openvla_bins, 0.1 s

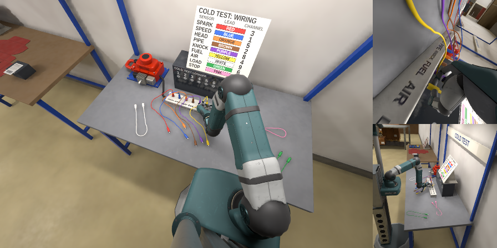R 135 -134 955, 46 -61 64, -88 -42 22, 1, tips 14 35 107, 22 57 109, 6 46 62. Base. Head 21 61. Camera 840, 0 -48 -88

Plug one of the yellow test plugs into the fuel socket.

129 129 128 128 128 128 0 129 130 127 128 126 126 128 128 129 128 128 128 128 128
